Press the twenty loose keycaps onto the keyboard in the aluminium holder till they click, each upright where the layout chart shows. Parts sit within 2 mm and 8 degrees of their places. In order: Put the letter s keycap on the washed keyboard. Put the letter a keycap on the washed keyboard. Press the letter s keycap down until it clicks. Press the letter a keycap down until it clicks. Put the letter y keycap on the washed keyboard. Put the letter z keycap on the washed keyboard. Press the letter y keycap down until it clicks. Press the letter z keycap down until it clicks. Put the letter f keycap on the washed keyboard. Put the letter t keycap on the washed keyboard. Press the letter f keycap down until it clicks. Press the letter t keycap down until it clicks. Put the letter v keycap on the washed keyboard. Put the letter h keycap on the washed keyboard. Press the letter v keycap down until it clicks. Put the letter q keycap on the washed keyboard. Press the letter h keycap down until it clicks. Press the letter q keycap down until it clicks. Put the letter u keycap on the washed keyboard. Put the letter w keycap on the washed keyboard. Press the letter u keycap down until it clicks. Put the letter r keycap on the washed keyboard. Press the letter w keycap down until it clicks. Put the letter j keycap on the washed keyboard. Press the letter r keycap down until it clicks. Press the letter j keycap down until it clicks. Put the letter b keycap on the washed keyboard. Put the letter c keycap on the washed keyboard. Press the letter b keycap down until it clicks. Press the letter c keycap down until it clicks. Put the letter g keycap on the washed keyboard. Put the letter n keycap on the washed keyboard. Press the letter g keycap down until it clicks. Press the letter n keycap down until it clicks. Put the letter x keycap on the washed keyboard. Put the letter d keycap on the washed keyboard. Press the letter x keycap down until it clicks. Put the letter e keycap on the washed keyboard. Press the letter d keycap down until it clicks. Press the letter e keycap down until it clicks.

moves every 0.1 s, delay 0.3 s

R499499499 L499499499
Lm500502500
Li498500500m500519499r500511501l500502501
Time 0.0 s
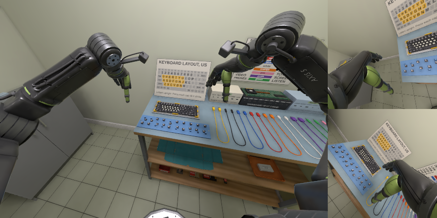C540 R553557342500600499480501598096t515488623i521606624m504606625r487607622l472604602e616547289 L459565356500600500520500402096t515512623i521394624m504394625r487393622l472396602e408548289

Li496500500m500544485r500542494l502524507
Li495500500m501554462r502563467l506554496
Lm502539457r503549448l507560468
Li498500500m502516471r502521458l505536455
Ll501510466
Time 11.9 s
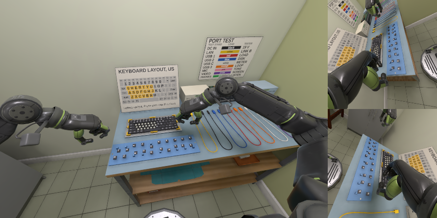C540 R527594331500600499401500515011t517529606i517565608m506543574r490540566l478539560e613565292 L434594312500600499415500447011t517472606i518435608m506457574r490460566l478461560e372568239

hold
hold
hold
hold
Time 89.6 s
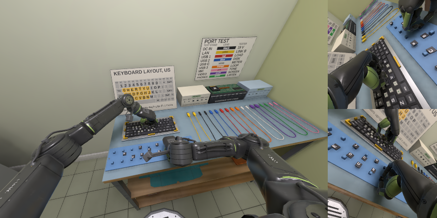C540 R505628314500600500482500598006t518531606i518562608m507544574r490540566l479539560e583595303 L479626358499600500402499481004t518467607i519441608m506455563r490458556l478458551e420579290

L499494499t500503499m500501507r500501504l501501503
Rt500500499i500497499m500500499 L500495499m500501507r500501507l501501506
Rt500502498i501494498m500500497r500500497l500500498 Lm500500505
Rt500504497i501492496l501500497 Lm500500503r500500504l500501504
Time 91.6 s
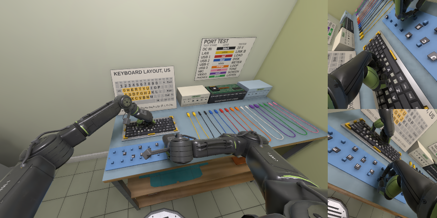C540 R505624315500600500482500598004t518534607i518560608m507545563r490542556l478542551e582593305 L473626358491599507402493481013t518474606i518435605m506457574r490460566l479461559e415578290

R503499505500496500500 L497504499i498494506
R509497513500490499500 L497495499i498493506
R510496522500482499500 L496490494499499501500t500498499i500499501
R505496529500475500500 L493489485t500495499i501505497m500500498r500500498l500500499
R497496531500471501500 L487490473499500498500t500493498i502509495m500500497r500500497l501500497
R489496531500469500500 L480493462498500497500m500500497r500500497e463501477
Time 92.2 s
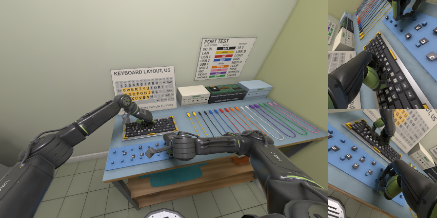C540 R507624317501600500475500597004t518534607i518560608m507545563r490542556l478542551e587590304 L472625357490599507402492481015t518474606i517432609m506457574r490460566l479461559e414577289

R481496531500468500500 L476495456497499496500t500502501i500498501m500500502r500500502l500500501
R473497529500468501500 L475495454497499496500i499496502m500500502r500500502
R466498528500468501500 L477496456497500496500m500500503r500500502
R459499527500468501500 L481496461497500497500r500500501l500500501
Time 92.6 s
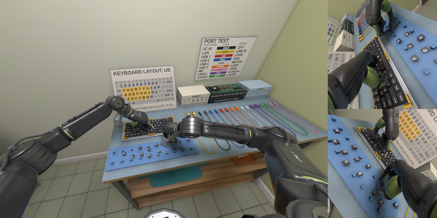C540 R506623331501600500438501578004t518534607i518560608m507545563r490542556l478542551e596582302 L467622346492600505402493481005t518468605i518438606m507457571r490460563l479461557e402577282

R452500525500468501500 L485496469497500497500
R446502523500469500500 L489496478
R443502520501471500500 L493498486
R445502516501474501500 L497498493499500499500
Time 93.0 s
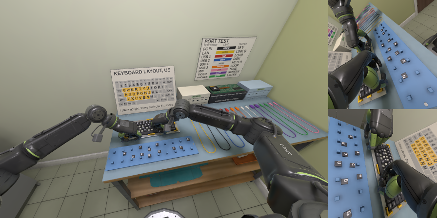C540 R492622344501600499408501540004t518534607i518560608m507545563r490542556l478542551e585579310 L458620328497600502402498480011t518471606i517434608m507457574r490460566l479461559e387578268

R452503511501479501500 L499498497
R461503506501485500500
R472502503501491500500
R484501500501495500500 L502499499
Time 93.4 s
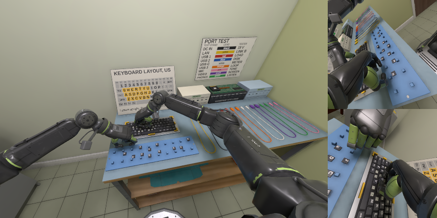C540 R468623353500600499400500497004t518534607i518560608m507545563r490542556l478542551e555578317 L455620321500600500402500480011t518471606i517434608m507457574r490460566l478461559e383578262

R494500499
R499499499
R501499500500500501500
R501499499
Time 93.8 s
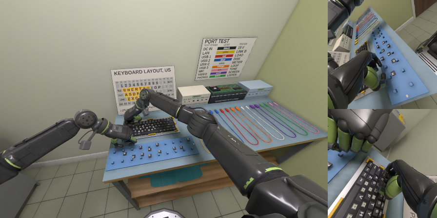C540 R455625355501600500402501481004t518534607i518560608m507545563r490542556l478542551e536576316 L455619321500600500402500480011t518471606i517434608m507457574r490460566l478461559e383578262

hold
hold
hold
hold
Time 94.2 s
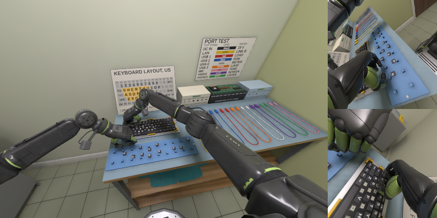C540 R454625355500600500402500480004t518534607i518560608m507545563r490542556l478542551e535576316 L455619321500600500402500480011t518471606i517434608m507457574r490460566l478461559e383578262

hold
hold
hold
R503498500
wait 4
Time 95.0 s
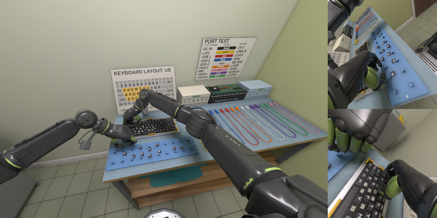C540 R454625356500600500402500481004t518534607i518560608m507545563r490542556l478542551e535576316 L455620321500600500402500480011t518471606i517434608m507457574r490460566l478461559e383578262

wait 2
R500502499
R499505499
R500504499
R501502499t500505497i501495498
Rt500502499i500498499
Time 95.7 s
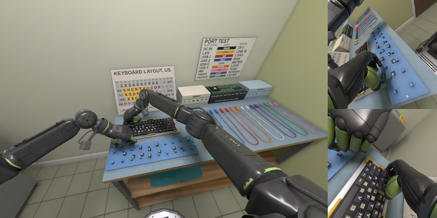C540 R454626356500600500402500480004t518534607i518560608m507545563r490542556l478542551e535576316 L455619321500600500402500480011t518471606i517434608m507457574r490460566l478461559e383578262

R501500499t500499500i500501500
R501500499t500496502i499503500
Rt500494502i499506500
R502496499t499494501i499507500m500499505r500500503l500499501
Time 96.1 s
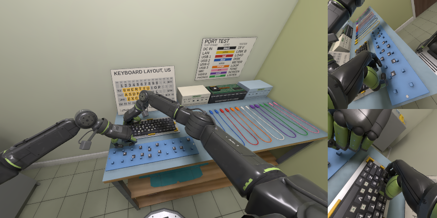C540 R454627356500600500402500481004t518533607i518560608m507545563r490542556l478542551e534577315 L455620321500600500402500480011t518471606i517434608m507457574r490460566l478461559e383578262

R502494499i499507499m500498507r500499504l501498505
R501495499t500498498i500503499m500498507r500498507l500499504
Rm500500506l500499502
Rt500500499i500499500r500499505l500500502
